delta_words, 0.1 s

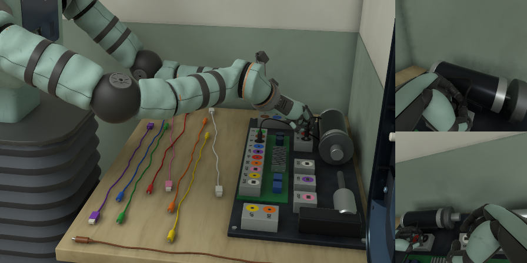R 215 480 1192, 13 59 80, 89 28 -35, 11, tips 14 23 91, 15 56 91, 5 37 62. L 294 581 1334, 42 66 -62, -81 -4 -59, 2, tips 13 -28 90, 15 -48 93, 5 -38 53. Base. Camera 1484, 0 40 92, 100 -1 0

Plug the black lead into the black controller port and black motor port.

R right 0 tipaway 0 close 1t500500500i500500500m500500500 L left 1 down 1 tipaway 0 close 2t505481489i505519485m500500500 B500500500
